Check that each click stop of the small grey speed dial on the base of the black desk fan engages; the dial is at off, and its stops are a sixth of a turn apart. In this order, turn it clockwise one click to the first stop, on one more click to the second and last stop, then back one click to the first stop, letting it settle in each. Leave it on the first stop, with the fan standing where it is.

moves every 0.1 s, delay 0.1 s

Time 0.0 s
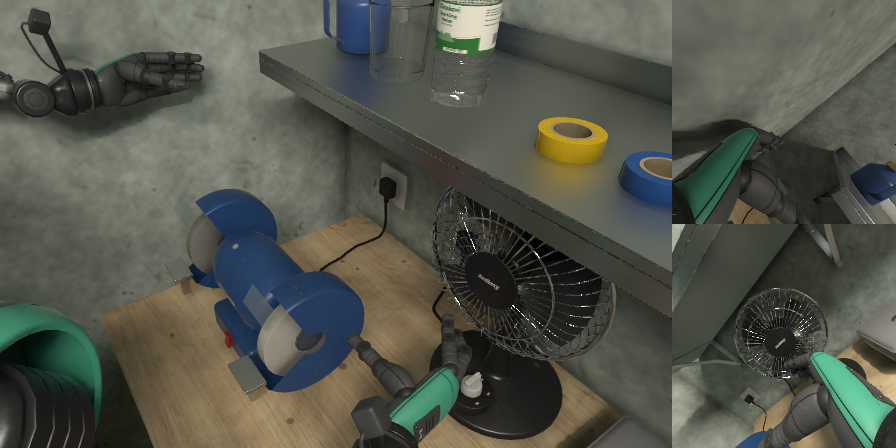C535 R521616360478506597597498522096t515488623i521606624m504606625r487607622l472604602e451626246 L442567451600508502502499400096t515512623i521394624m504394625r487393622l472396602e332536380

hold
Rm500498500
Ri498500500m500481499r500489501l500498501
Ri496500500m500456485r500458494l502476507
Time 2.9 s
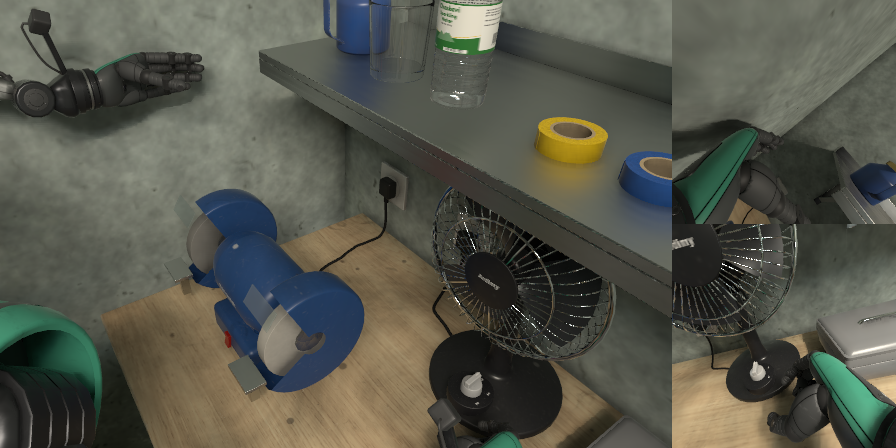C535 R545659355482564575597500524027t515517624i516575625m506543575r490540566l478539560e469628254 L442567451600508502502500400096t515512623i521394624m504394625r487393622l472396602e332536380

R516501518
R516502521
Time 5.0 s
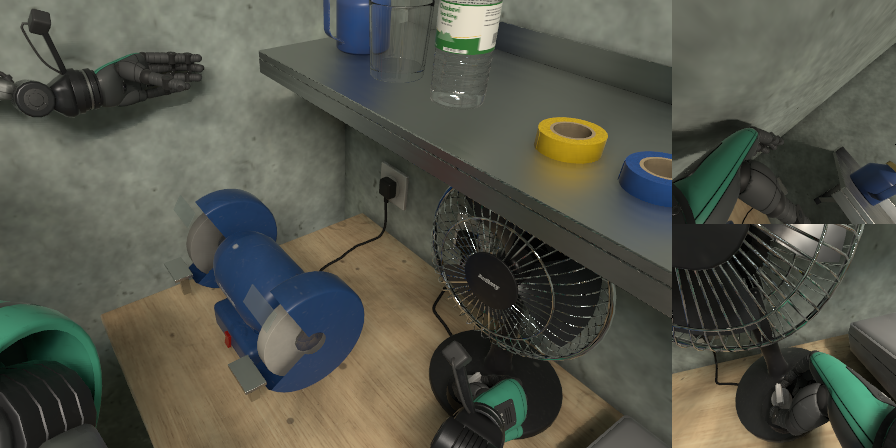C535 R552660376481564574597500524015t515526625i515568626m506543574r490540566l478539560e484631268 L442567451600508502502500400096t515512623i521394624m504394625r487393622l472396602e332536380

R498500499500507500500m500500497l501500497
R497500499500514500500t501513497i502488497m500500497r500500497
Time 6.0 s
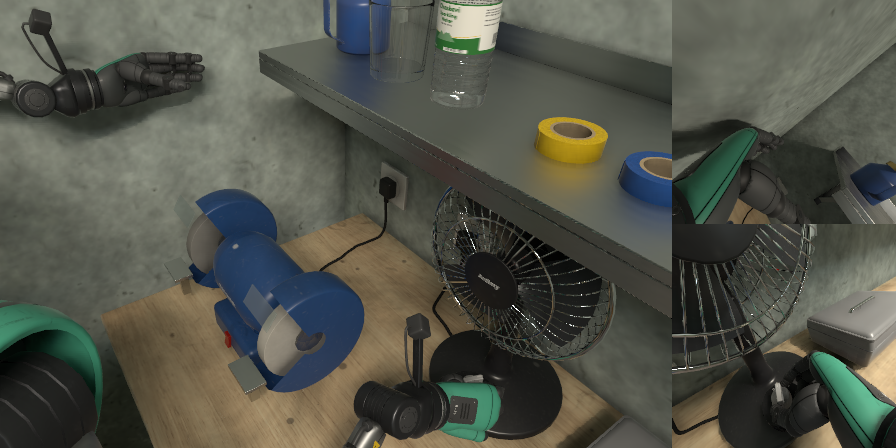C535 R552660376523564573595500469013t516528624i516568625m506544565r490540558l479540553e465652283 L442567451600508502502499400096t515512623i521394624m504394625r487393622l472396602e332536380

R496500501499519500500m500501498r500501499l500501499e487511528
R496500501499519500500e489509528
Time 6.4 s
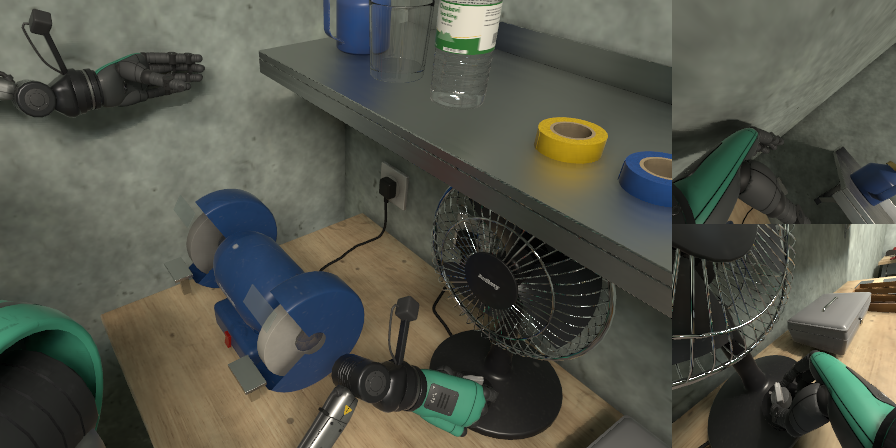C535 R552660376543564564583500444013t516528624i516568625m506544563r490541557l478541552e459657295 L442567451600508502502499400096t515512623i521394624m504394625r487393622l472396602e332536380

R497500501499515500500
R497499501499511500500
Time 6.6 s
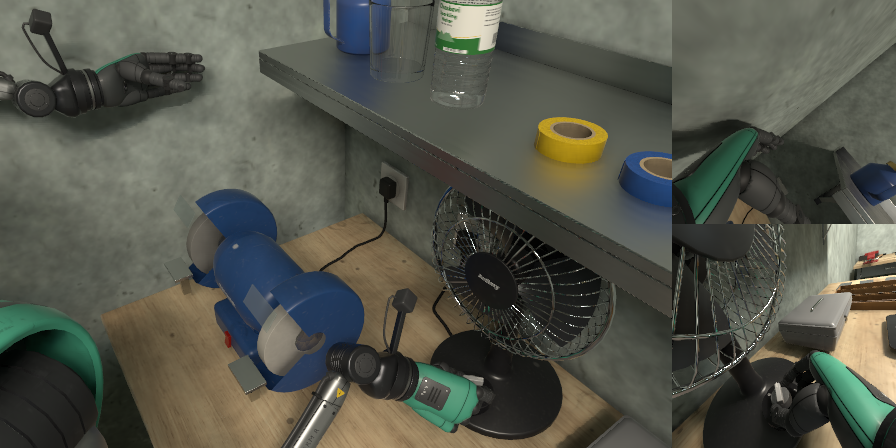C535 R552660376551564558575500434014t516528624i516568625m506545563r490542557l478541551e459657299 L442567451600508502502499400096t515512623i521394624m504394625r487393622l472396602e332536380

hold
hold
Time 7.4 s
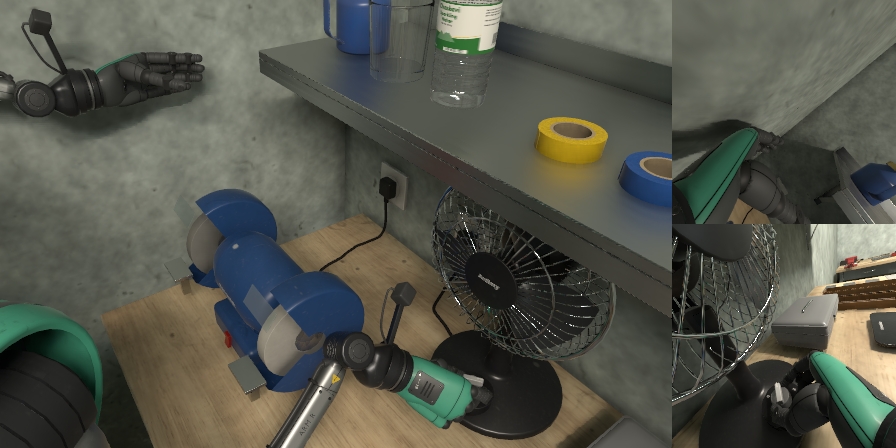C535 R552660376555564553569500428014t516528624i516568625m506545563r490542556l478542551e459658304 L442567451600508502502499400096t515512623i521394624m504394625r487393622l472396602e332536380

hold
R500499500t500507499i500491498r500501500
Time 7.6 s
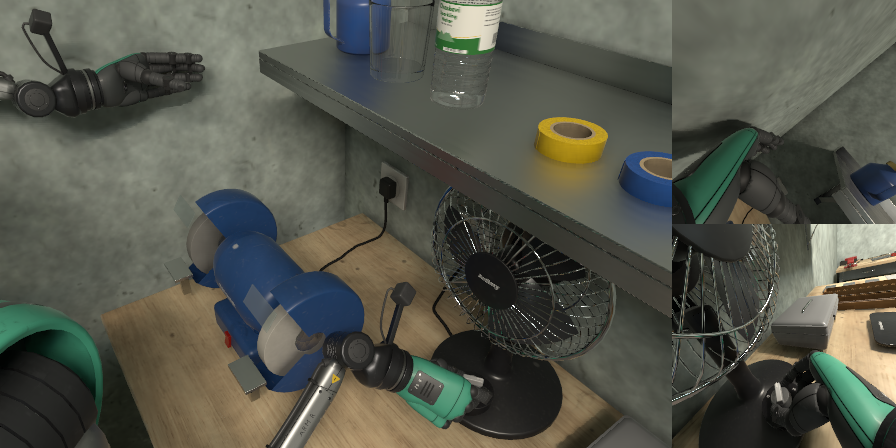C535 R551660376556564553569500428014t516528624i516568625m506545563r490542556l478542551e458658304 L442567451600508502502499400096t515512623i521394624m504394625r487393622l472396602e332536380

R501498499t500502500i500498500r500501500
Rt500499500i500501500r500499500
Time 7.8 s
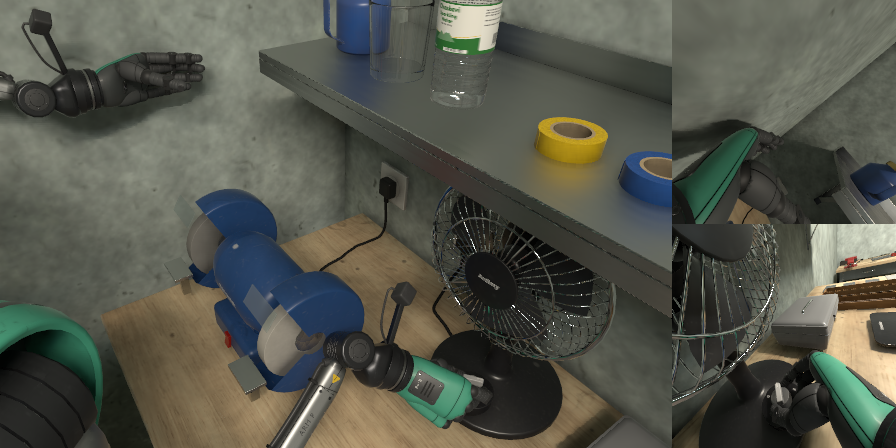C535 R552660376555564553569500428014t516527624i516568625m506545563r490542556l478542551e459658304 L442567451600508502502499400096t515512623i521394624m504394625r487393622l472396602e332536380

Rt500499500i501502500r500499500
Rt500499500i500502500
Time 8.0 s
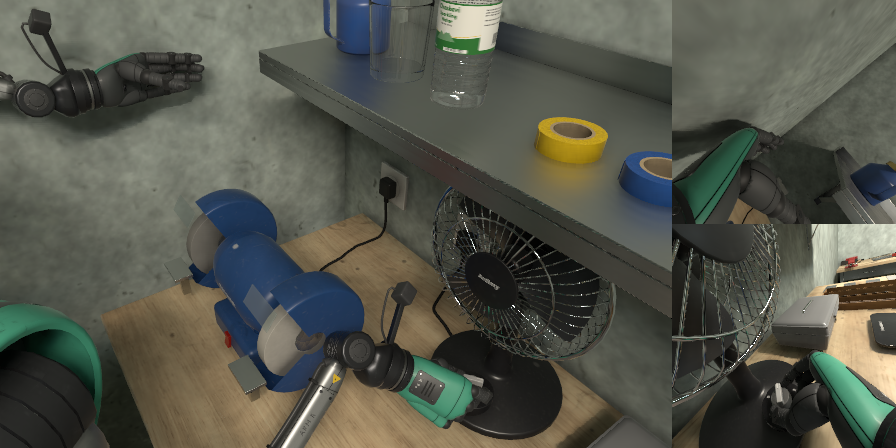C535 R552659376555564553569500428016t515526625i516569626m506545563r490542556l478542551e459658304 L442567451600508502502499400096t515512623i521394624m504394625r487393622l472396602e332536380

R500500500t500498500i500503500
Rt500493500i500505500m500499503r500499502l500499501
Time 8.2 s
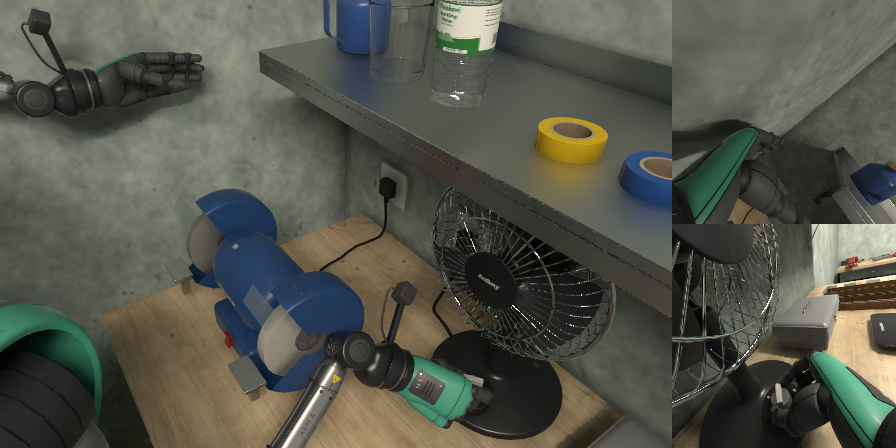C535 R552659376555564554570500428018t515525625i516570626m506545563r490542556l478542551e459658304 L442567451600508502502499400096t515512623i521394624m504394625r487393622l472396602e332536380

R500500500i500504500m500499506r500498503l501497503
Rr500499506l501498505
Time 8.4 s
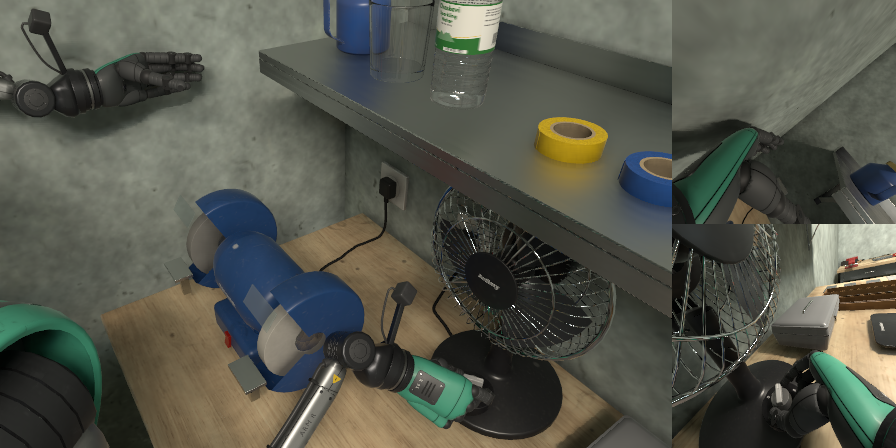C535 R552659376555564554570500428022t515522625i516573626m506545564r490541557l478541551e459658304 L442567451600508502502500400096t515512623i521394624m504394625r487393622l472396602e332536380

Ri499501500m500500506
Rm500500506r500500503
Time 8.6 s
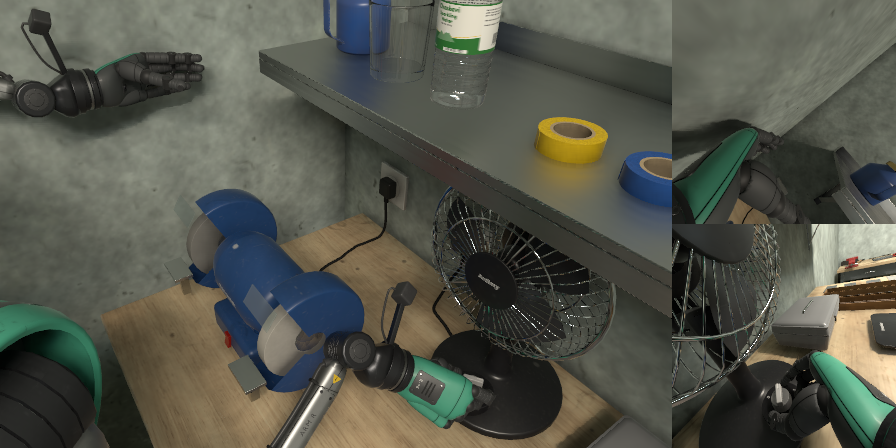C535 R552659376555564554570500428025t515519625i516574626m506544568r490540561l479539555e459658304 L442567451600508502502499400096t515512623i521394624m504394625r487393622l472396602e332536380

Rm500499505r500500502l500501503
R500500500500499500500r500500502
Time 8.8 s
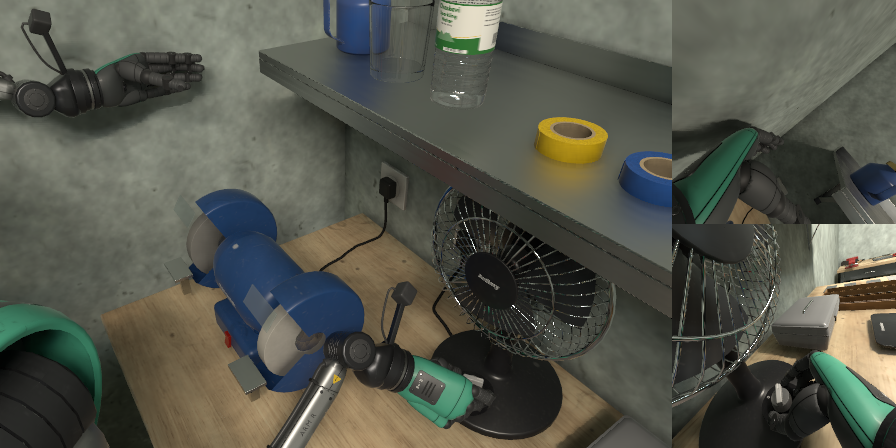C535 R552659376555564554570500428026t515519625i515575626m506544572r490540562l479539556e459658304 L442567451600508502502499400096t515512623i521394624m504394625r487393622l472396602e332536380

R501500499500492500500r500500502
R502500498500485500500m500500501r500500502l500500501e506496475
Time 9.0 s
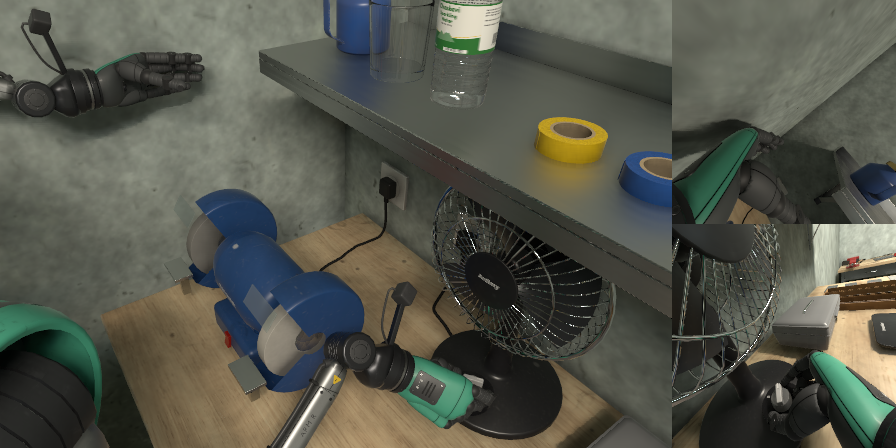C535 R552660376554564555571500430026t515519625i515575626m506543573r490540564l478540558e459658304 L442567451600508502502499400096t515512623i521394624m504394625r487393622l472396602e332536380

R502500497500481500500r500500502
R502499498500481500500l500499501 L500499499
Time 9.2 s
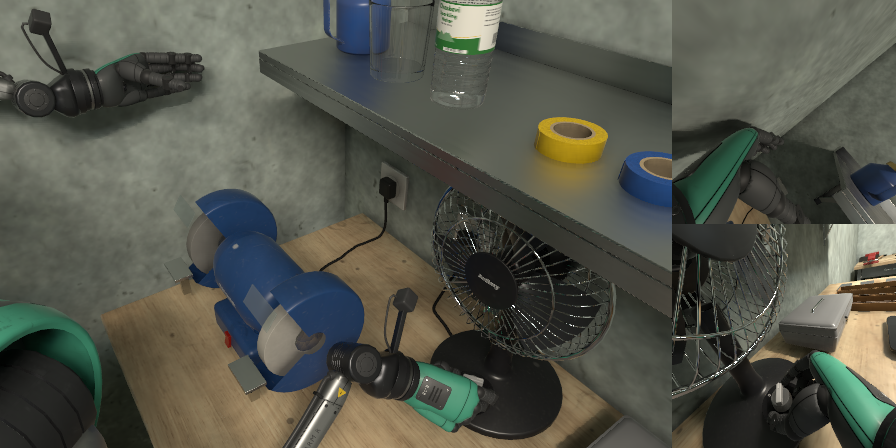C535 R552660376547564561579500439026t515519625i515575626m506543574r490540565l478540558e460657299 L442567451600508502502499400096t515512623i521394624m504394625r487393622l472396602e332536380

R502499498500481500500
R502499498500481500500
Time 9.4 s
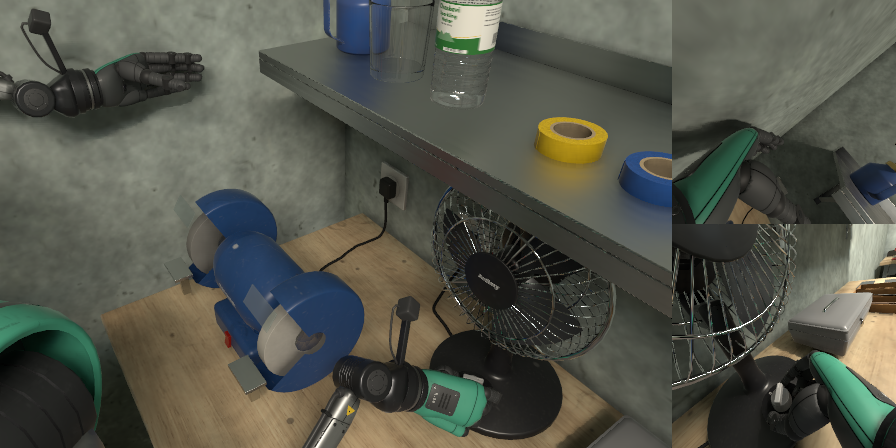C535 R552660376538564566587500450026t515519625i515575626m506543574r490540566l478539559e461656293 L442567451600508502502500400096t515512623i521394624m504394625r487393622l472396602e332536380

R502500498500481500500l501500501e515485469
R502500499501481500500
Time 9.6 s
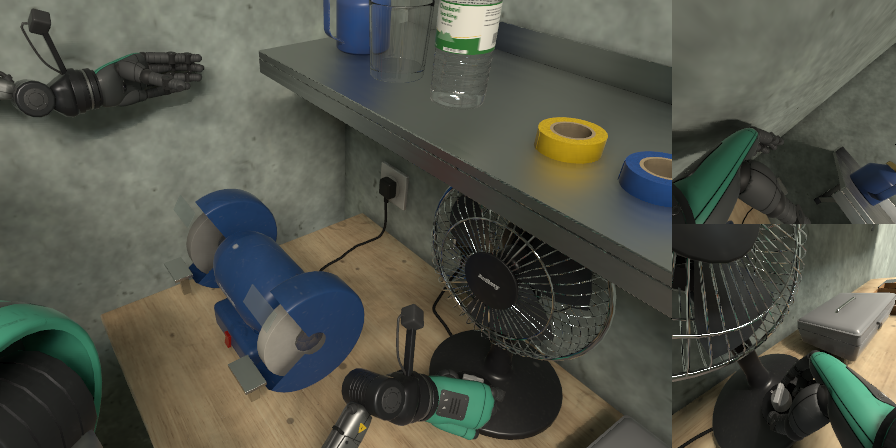C535 R552660376528565571593500463026t515519625i515575626m506543574r490540566l478539559e464653287 L442567451600508502502499400096t515512623i521394624m504394625r487393622l472396602e332536380

R503499499501480500500
R503499499500480500500
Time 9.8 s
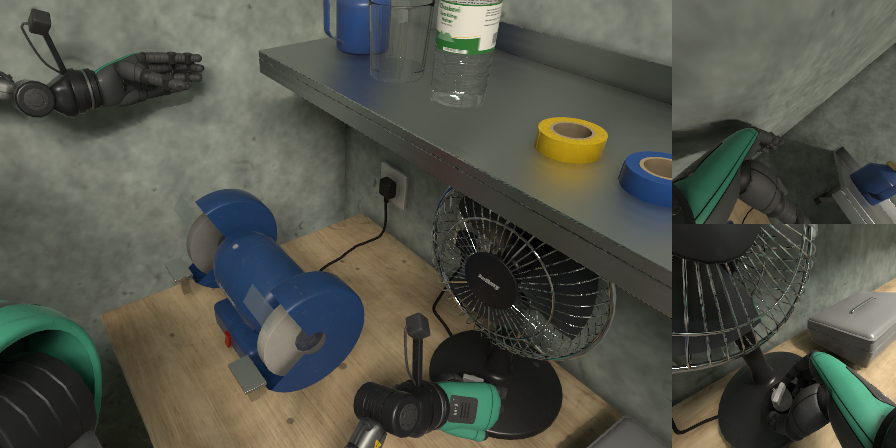C535 R552660376518564575597500476026t515519625i515575626m506543574r490540566l479539560e467650281 L442567451600508502502499400096t515512623i521394624m504394625r487393622l472396602e332536380

R503499499500481500500
R503500499500481500500
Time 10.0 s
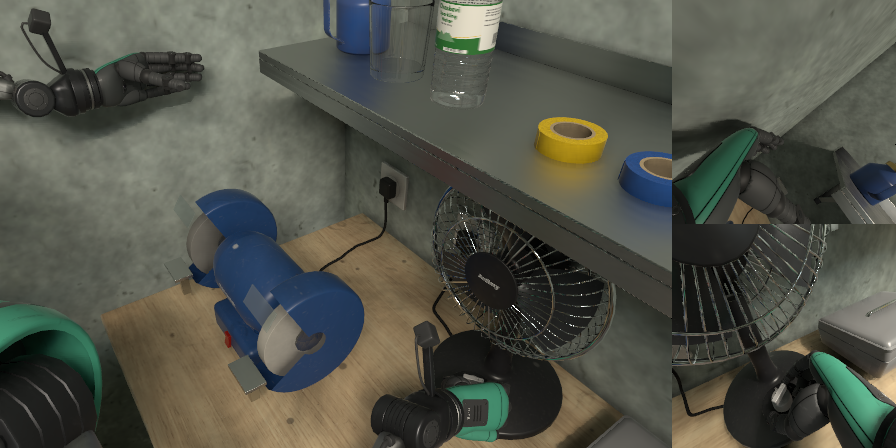C535 R552660376507564576600500491026t515519625i515575626m506543574r490540566l479539560e472645275 L442567451600508502502500400096t515512623i521394624m504394625r487393622l472396602e332536380

R503499499500481500500
R503499500500482500500
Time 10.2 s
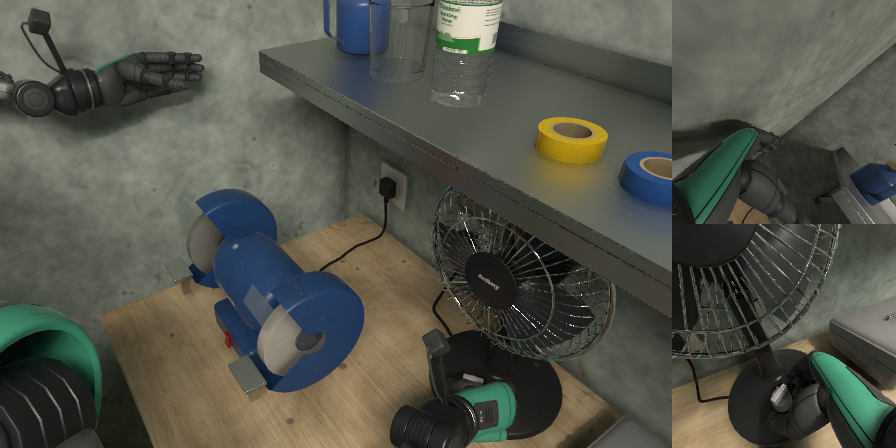C535 R552660376497564576600500505026t515519625i515575626m506543574r490540566l479539560e476639271 L442567451600508502502500400096t515512623i521394624m504394625r487393622l472396602e332536380

R502499500500485500500e526464488
R502500500500489500500
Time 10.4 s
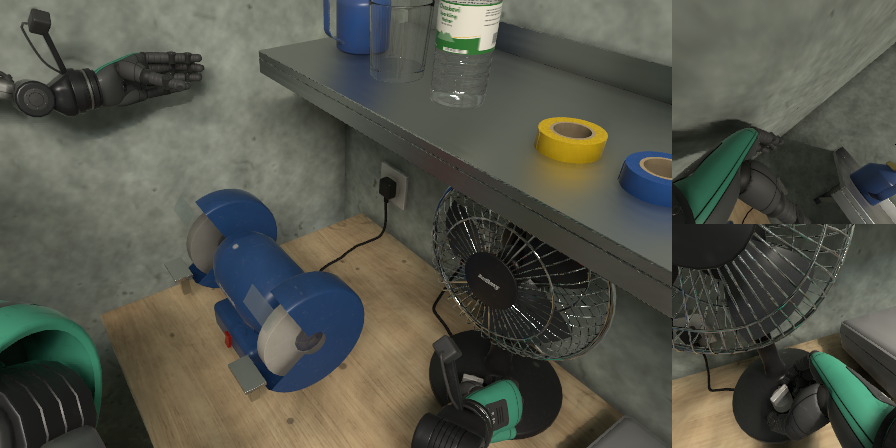C535 R552660376487565575599500517026t515519625i515575626m506543574r490540566l479539560e482632267 L442567451600508502502500400096t515512623i521394624m504394625r487393622l472396602e332536380

R501500500500494500500
hold
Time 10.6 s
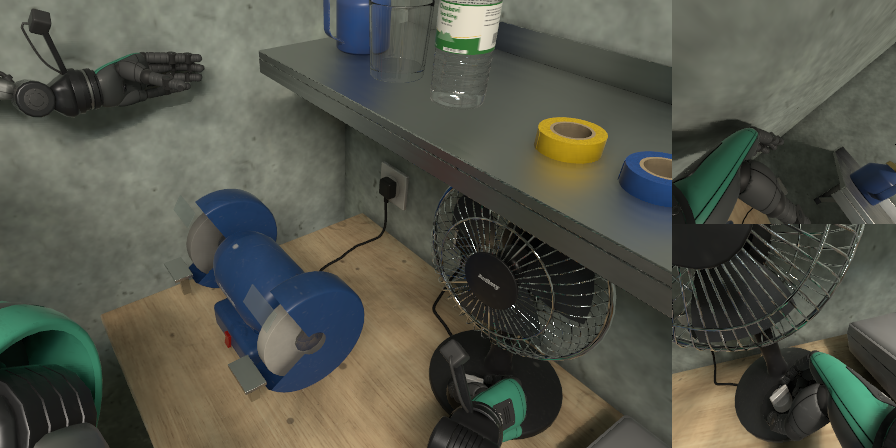C535 R552660376482565574597500524026t515519625i515575626m506543574r490540566l479539560e487625265 L442567451600508502502500400096t515512623i521394624m504394625r487393622l472396602e332536380

hold
hold
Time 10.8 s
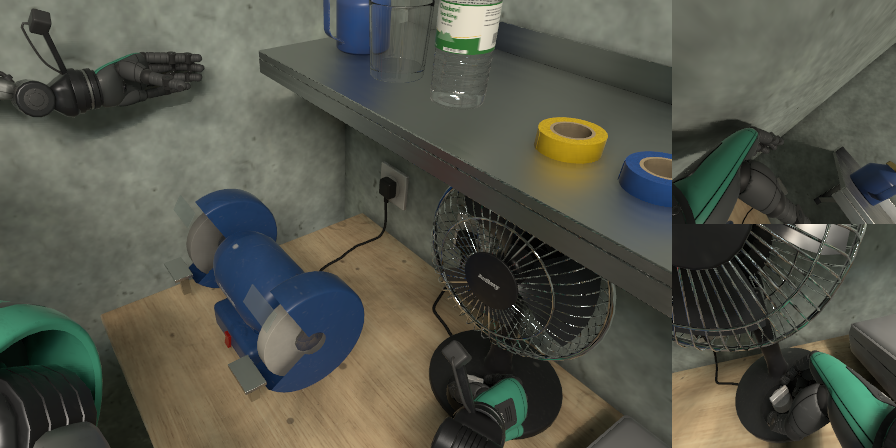C535 R552660376481565574597500525026t515519625i515575626m506543574r490540566l479539560e487624265 L442567451600508502502499400096t515512623i521394624m504394625r487393622l472396602e332536380

hold
hold
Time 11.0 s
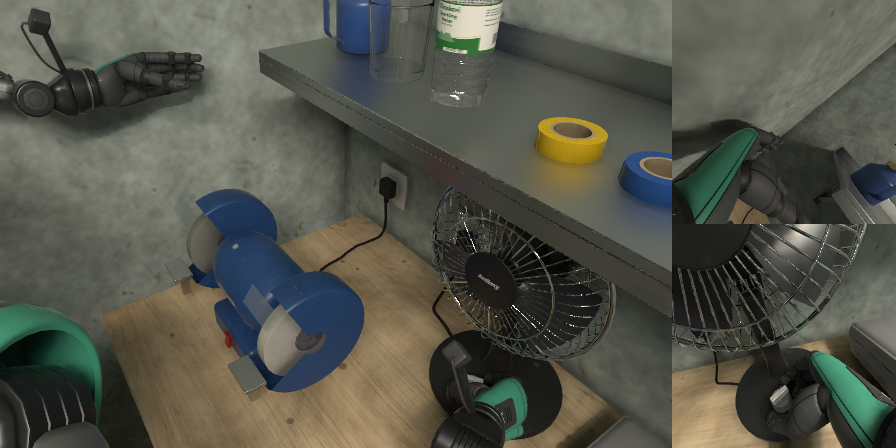C535 R552660376481565574597500525026t515519625i515575626m506543574r490540566l479539560e487624265 L442567451600508502502500400096t515512623i521394624m504394625r487393622l472396602e332536380

hold
Rt500505500i500495500
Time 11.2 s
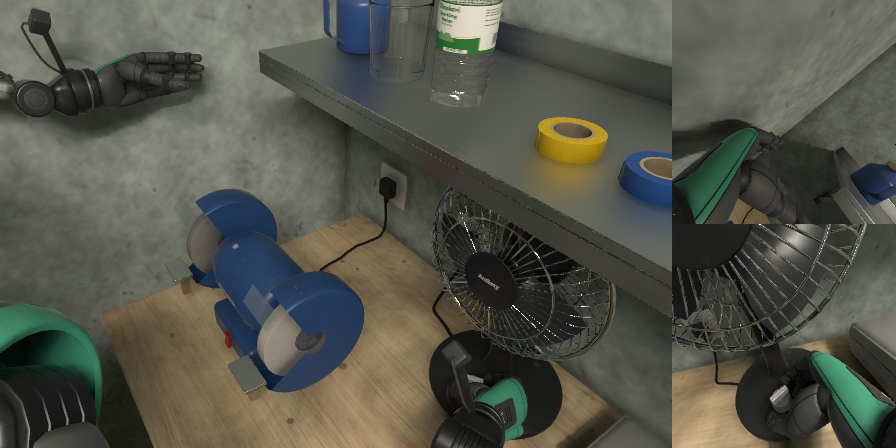C535 R552660376481565574597500525026t515519625i515575626m506543574r490540566l479539560e487624265 L442567451600508502502500400096t515512623i521394624m504394625r487393622l472396602e332536380

Rt500511500i500489500
Rt499513500i500487500
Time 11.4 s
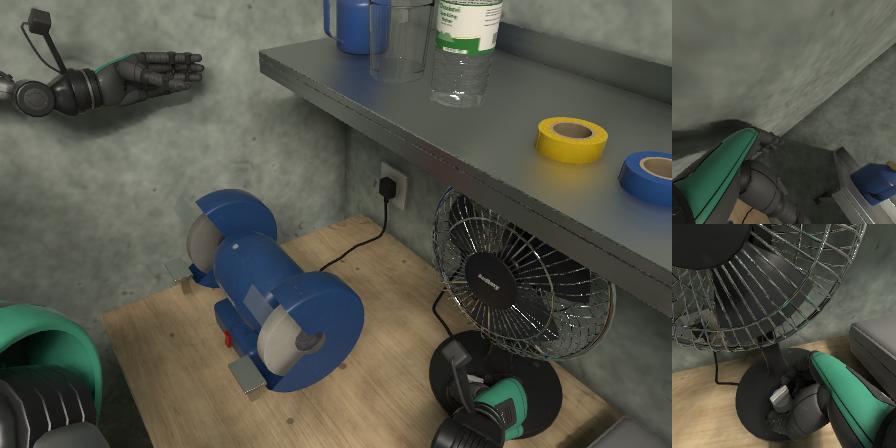C535 R552660376481565574597500525023t515521625i515573626m506543574r490540566l479539560e487624265 L442567451600508502502500400096t515512623i521394624m504394625r487393622l472396602e332536380

Rt500505499i501495499m500500499l500500499
Rt500508497i501492497m500500497r500500497l500500498
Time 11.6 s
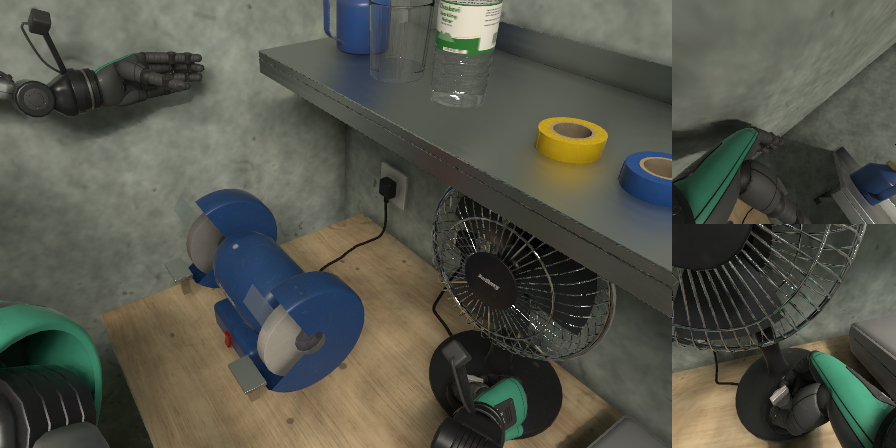C535 R552660376481565574597500525014t515526625i515567626m506543574r490540566l479539560e487624265 L442567451600508502502500400096t515512623i521394624m504394625r487393622l472396602e332536380

Rt501513496i502488496l500500497
R499500500500503500500m500500497r500500497
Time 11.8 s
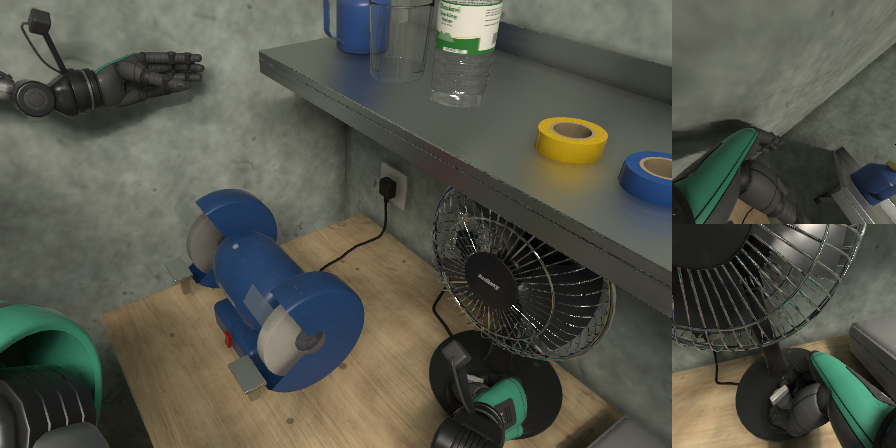C535 R552660376481565574597500525014t515527624i515567625m506543572r490540565l479539559e487624265 L442567451600508502502499400096t515512623i521394624m504394625r487393622l472396602e332536380

R498500499500510500500m500500497r500500497l501501497
R497500498500516500500m500500497r500500497
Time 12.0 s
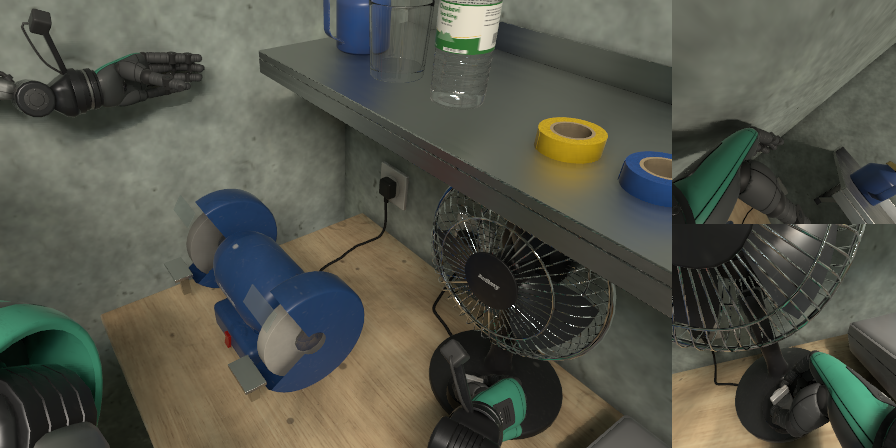C535 R552660376484565575598500521013t515527624i515567625m506543571r490540563l479539557e487625265 L442567451600508502502499400096t515512623i521394624m504394625r487393622l472396602e332536380

R497500498500518500500m500500497l501501498
R497500499500519500500t501511497m500500497r500500497l500500498e475532516
